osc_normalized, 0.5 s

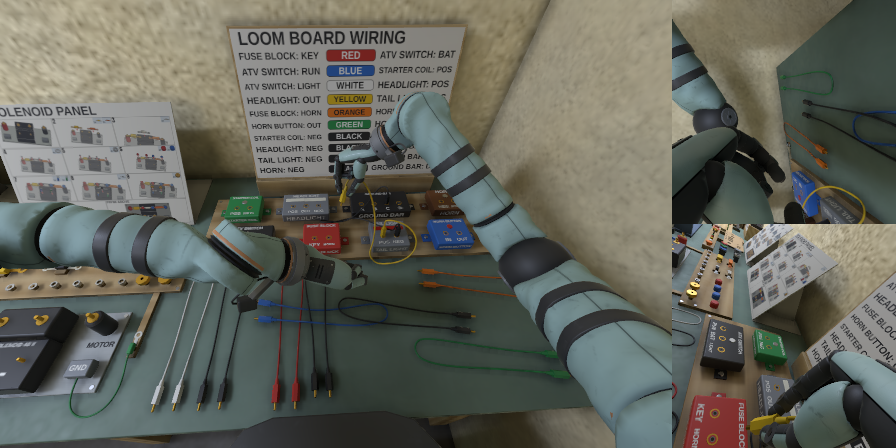R 550 -46 170, -19 18 -97, 57 82 4, 1, tips 12 29 105, 14 48 106, 5 37 53. L 377 -32 147, 64 -30 -71, 41 91 0, 12, tips 14 -22 90, 14 -57 91, 5 -36 62. Base. Head -3 43. Camera 122 -3 544, 67 -4 -74, -5 -100 1

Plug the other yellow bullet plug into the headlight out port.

[0.406, 0.434, -0.201, -0.342, -0.285, -0.321, 1.00, 0.000, 0.000, 0.000, 0.000, 0.000, 0.000, 0.000, 0.000, 0.000, 0.000, 0.000, 0.002, 0.000, 0.000, 0.000, 0.70, 0.000, 0.000, 0.000, 0.000, 0.000, 0.000, 0.000, 0.000, 0.000, 0.000, 0.000, 0.000, 0.000, 0.000]
